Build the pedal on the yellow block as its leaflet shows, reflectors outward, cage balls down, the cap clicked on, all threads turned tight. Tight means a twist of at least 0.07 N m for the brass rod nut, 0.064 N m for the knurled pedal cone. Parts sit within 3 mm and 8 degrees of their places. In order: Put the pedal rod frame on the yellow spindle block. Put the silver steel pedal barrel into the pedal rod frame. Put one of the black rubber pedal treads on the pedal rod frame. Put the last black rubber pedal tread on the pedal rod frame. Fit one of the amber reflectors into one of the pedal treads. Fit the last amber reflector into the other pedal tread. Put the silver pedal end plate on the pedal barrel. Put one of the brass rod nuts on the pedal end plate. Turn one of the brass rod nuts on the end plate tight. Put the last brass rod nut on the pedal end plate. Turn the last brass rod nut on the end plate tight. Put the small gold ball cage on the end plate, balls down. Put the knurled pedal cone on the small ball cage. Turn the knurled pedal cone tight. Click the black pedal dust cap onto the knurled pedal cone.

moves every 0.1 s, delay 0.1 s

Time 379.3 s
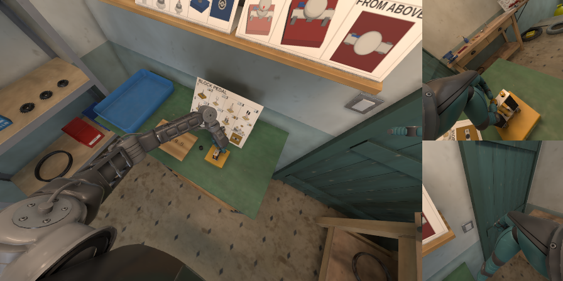C564 R605556285501582557600500499096t515488623i521606624m504606625r487607622e618546181 L511677328499600498431501573004t517468606i518441608m506456567r490459560e423621301 E531564

hold
hold
L500499501
hold
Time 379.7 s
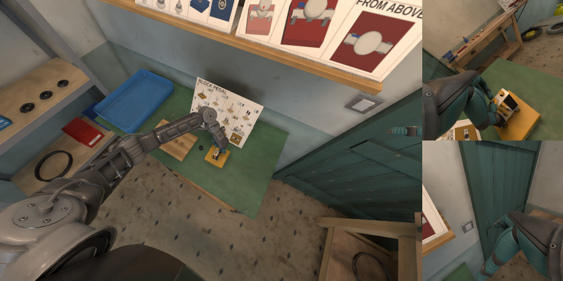C564 R605556285501582557600500499096t515488623i521606624m504606625r487607622e618546181 L511678328499600498431501573004t517468606i518440608m506456567r490459560e424621301 E531564

hold
L500500500
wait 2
Li500502499
Lt501500500i500501500
Lt500502500i500498500
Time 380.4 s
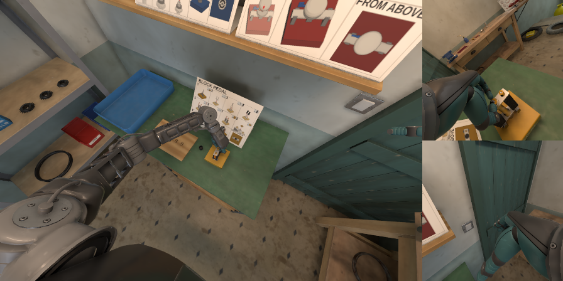C564 R605556285501582557600500499096t515488623i521606624m504606625r487607622e618546181 L511677328499600498431501573004t517468606i518440608m506456567r490459560e424621301 E531564

Lt500505502i500495500
Lt499507501i499491500m500500502r500500502
Li499493500m500500504r500501504
Lt500502499m500500505r500501504
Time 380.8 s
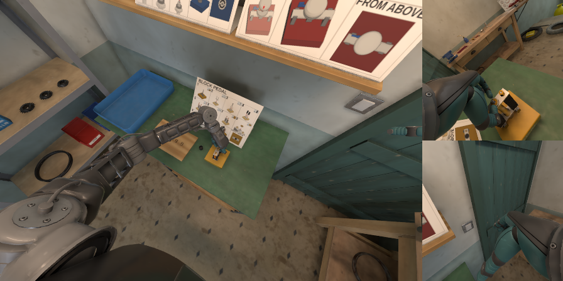C564 R605556285501582557600500499096t515488623i521606624m504606625r487607622e618546181 L511677328499600498431501573012t517472608i518435608m506456568r490459560e424621301 E531564

Lm500500504r500501503
Lm500500503r500500502
Lr500500502
hold
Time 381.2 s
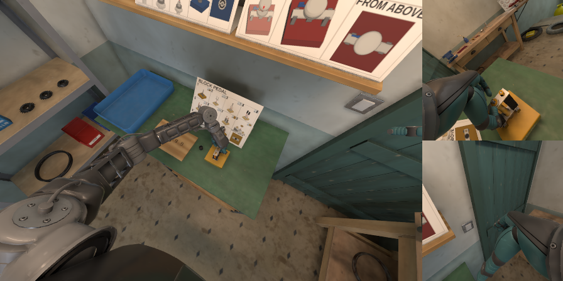C564 R605556285501582557600500499096t515488623i521606624m504606625r487607622e618546181 L511677328499600498431501573015t517474607i517432608m506456574r490460566e424621301 E531564

hold
L499490500
L499481500
L500486501
L500495500
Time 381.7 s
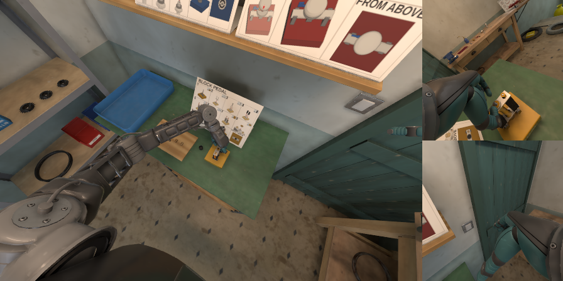C564 R605556285500582557600500499096t515488623i521606624m504606625r487607622e618546181 L511672328499600498431501573015t517474607i517432608m506456574r490460566e422620302 E531564

hold
L500500500
hold
Lt500502504i499497506
